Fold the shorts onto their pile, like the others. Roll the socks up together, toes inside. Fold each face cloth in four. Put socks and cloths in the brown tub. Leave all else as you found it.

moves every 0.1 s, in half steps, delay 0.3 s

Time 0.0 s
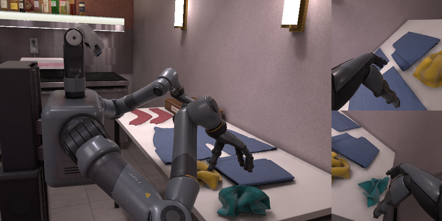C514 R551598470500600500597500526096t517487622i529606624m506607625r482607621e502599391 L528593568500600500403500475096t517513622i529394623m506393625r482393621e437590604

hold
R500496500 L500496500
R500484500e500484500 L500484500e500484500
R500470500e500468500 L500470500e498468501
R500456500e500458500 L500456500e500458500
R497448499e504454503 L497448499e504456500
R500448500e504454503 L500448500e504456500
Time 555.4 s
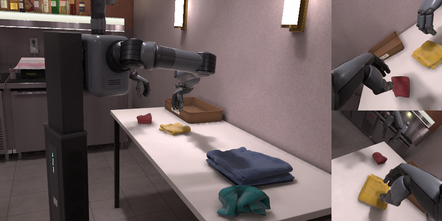C514 R522600662500600500452500588032t517523624i526571625m506571625r485571621e538526557 L469591700506600506421508439026t517474624i525432625m506432625r486432621e361572668

R568480435497490499500m500499500r500499500 L540502428505480493500
R567480437497490499500 L540504428505480493500
R562482440498492501500 L536504433506482495500
R539488462 L521500458504488496500
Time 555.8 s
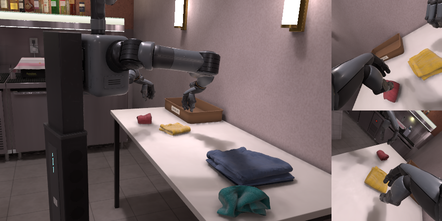C514 R536596648500600501445499584031t517523624i526570625m506571625r485571621e540524544 L478592684510599511432515428026t517474624i525432625m506432625r486432621e371580664

R513496487500498500500 L508500485
hold
R497500504
L499500503
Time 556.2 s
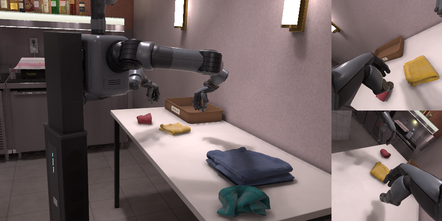C514 R549592636500600500441500581030t517523624i526570625m506570625r485570621e539523537 L485592671512598517443521421026t517474624i525432625m506432625r486432621e383586659

hold
L502498499
R501502502
hold
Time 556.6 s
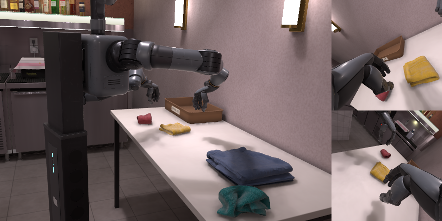C514 R548592636500600500440500580030t517523624i526570625m506570625r485570621e539523537 L485592672513598517443521421026t517474624i525432625m506432625r486432621e383586659

hold
hold
hold
B500500499
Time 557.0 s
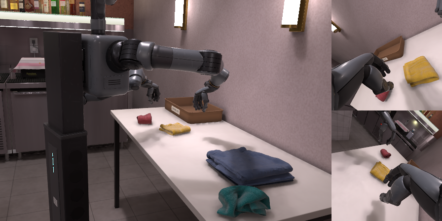C514 R549592636500600500440500580030t517523624i526570625m506570625r485570621e539523537 L485592671513598517443521421026t517474624i525432625m506432625r486432621e383586659

L500500500 B500500495
B499500489
B498500481
B498500475
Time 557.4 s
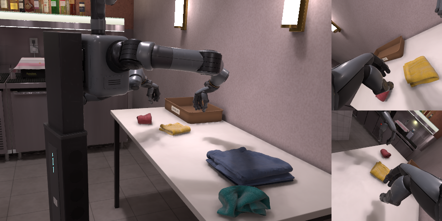C514 R549592636500600500440500580030t517523624i526570625m506570625r485570621e539523537 L485592671513598517443521421026t517474624i525432625m506432625r486432621e383586659

R502498495 L501498497 B497500470
B497500465
B496500460
B496500455
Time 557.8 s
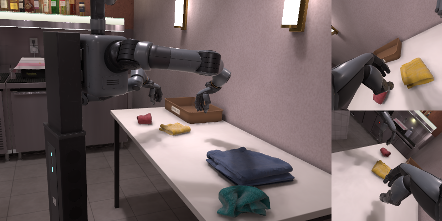C514 R551592630500600500444500583030t517523624i526570625m506570625r485570621e537523531 L489592668513598516439521423026t517474624i525432625m506432625r486432621e387586660

R499500498 L501500497 B495500451
B495500446
B495500441
B494500437
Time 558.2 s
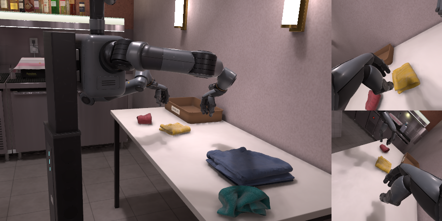C514 R556592612500600500454500589030t517523624i526570625m506570625r485570621e530523516 L499592657515598514431521431026t517474624i525432625m506432625r486432621e396586662

B494500432
B493500428
R499498498 L499498498500502500500 B493501425
R499500498 B493501422
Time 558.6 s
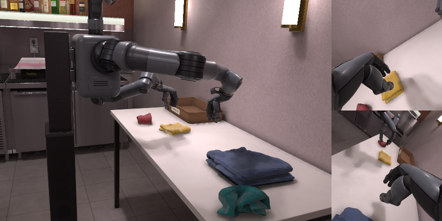C514 R559592586500600500471500596030t517523624i526570625m506570625r485570621e516523495 L511592640517598512420521444026t517474624i525432625m506432625r486432621e410586662

B493501420
B492501418
B492501416
R497498499 B492501415
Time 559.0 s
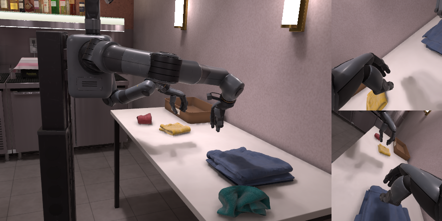C514 R555592552500600500492500600030t517523624i526570625m506570625r485570621e494523473 L520592615520598507409521464026t517474624i525432625m506432625r486432621e428586660

B492501414
L500500500 B492501414
B492501413
B493501413
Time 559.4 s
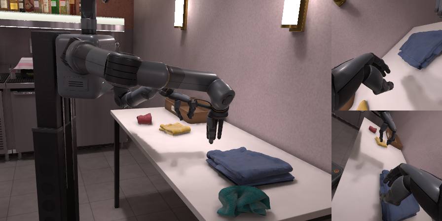C514 R543592516500600500518500598030t517523624i526570625m506570625r485570621e464523455 L525592586521598502403521488026t517474624i525432625m506432625r486432621e446586652

B493501415
B492501416
B492501418
B493501420
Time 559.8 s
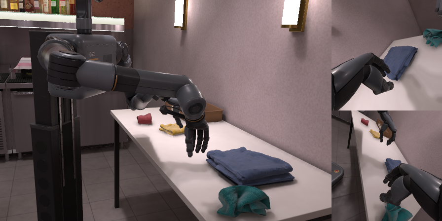C514 R521592483500600500542500591030t517523624i526570625m506570625r485570621e429523444 L522592555521598497403521513026t517474624i525432625m506432625r486432621e463586640

B493501422
B493501425
B493501429
R501500502 B494501432
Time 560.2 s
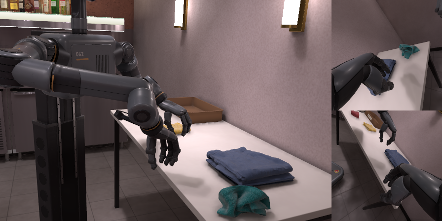C514 R496592460500600500561500579030t517523624i526570625m506570625r485570621e393523443 L513592531519598492408521535026t517474624i525432625m506432625r486432621e475586624

B495501435
L501500502 B495501439
B495501443
B495501448
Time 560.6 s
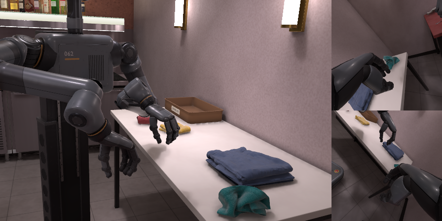C514 R466592443500600500577500563030t517523624i526570625m506570625r485570621e363523450 L498592508517598488419521554026t517474624i525432625m506432625r486432621e482586608

R501498502 B496501453
B496501458
L503500501 B497501463
R503500501 B497501468
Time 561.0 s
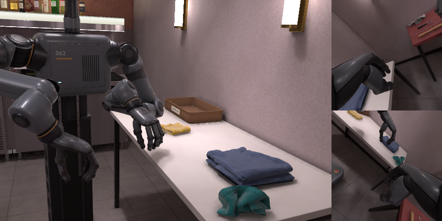C514 R437592434500600500589500546030t517523624i526570625m506570625r485570621e340523460 L481592491514598485431521569026t517474624i525432625m506432625r486432621e485586594

B498501474
L501500502 B498501480
L501500502500498500500 B499501485
R503500501 L503500501 B500501491
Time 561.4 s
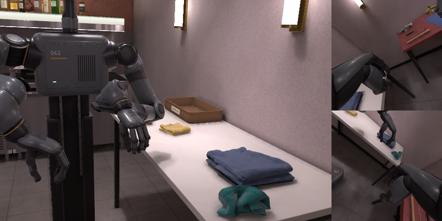C514 R419592432500600500593500536030t517523624i526570625m506570625r485570621e327523468 L471592484513598483440521577026t517474624i525432625m506432625r486432621e486586585

hold
B507501499
B519501500
B533501497
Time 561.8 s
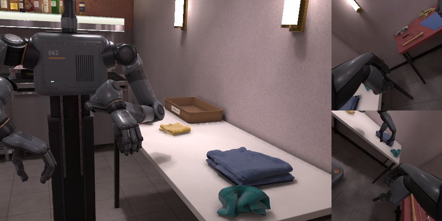C514 R413592432500600500595500532030t517523624i526570625m506570625r485570621e321523472 L466592481512598483443521579026t517474624i525432625m506432625r486432621e486586582

B544500492
B553499490
B559499492
R499500498 B562499494
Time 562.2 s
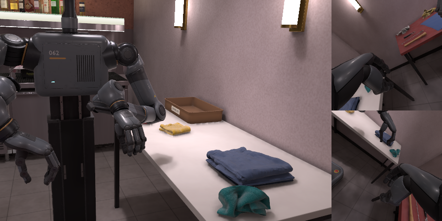C514 R417591426500600499594500533030t517523624i526570625m506570625r485570621e326523464 L470591476512598482442522578026t517474624i525432625m506432625r486432621e489586576

B562499495
B560499495
L500500500 B554499495
B547499496
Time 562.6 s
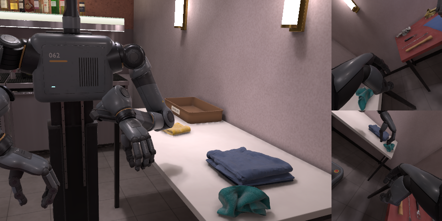C514 R425592401500600500595500532030t517523624i526570625m506570625r485570621e334523441 L478592451512598483442521579026t517474624i525432625m506432625r486432621e498586552

B537499497
B525499498
B512499499
B504499504
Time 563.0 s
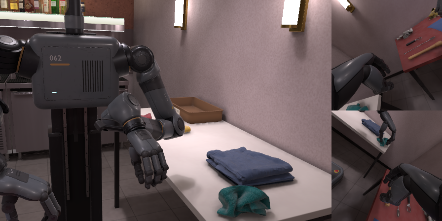C514 R433593381500600500595500531030t517523624i526570625m506570625r485570621e342523419 L486592430512598483443521579026t517474624i525432625m506432625r486432621e506586529

B502499513
B504499525
R504502498 L504502498 B508499536
R507504496 B511499545
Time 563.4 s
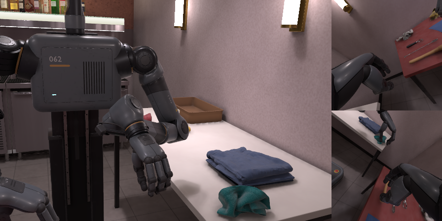C514 R435592372500600500595500531030t517523624i526570625m506570625r485570621e344523413 L488592421512598483443521580026t517474624i525432625m506432625r486432621e509586522

B512499553
L503500501 B514499561
R500496504 L500498504 B515500567
B517500573
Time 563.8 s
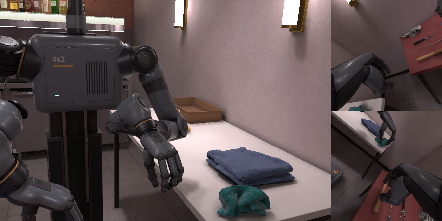C514 R449592372500600500592500539030t517523624i526570625m506570625r485570621e355523404 L498592426513598484436521574026t517474624i525432625m506432625r486432621e509586528

L503502501 B518500578
R504502498 B519500581
B519501585
B519501586
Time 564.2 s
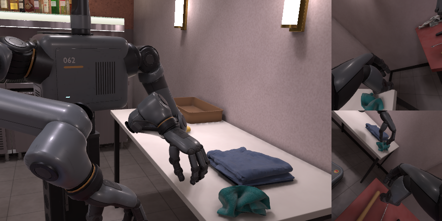C514 R479592375500600500583500556030t517523624i526570625m506570625r485570621e381523389 L517592437516598487423521561026t517474624i525432625m506432625r486432621e509586539

R500498504 B519501584
B518501581
B518501577
B517501572
